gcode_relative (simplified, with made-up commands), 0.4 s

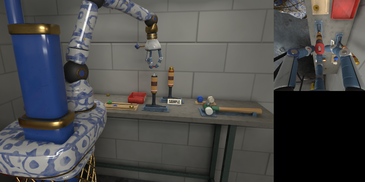R 365 -326 278, 2 -8 -100, 84 -53 6, 24, tips 0 -22 146, 21 12 146, -12 7 146. Base. Camera -684 -406 431, 95 16 -28, 17 -99 -1

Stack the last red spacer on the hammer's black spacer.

G91 G1 X0.3 Y-11.1 Z-8.9 A0.0 B-0.1 C1.1 S9.4
M100 (thumb) 0.0 -1.0 0.8
M100 (index) 0.6 0.3 1.1
M100 (middle) -2.2 1.3 0.9
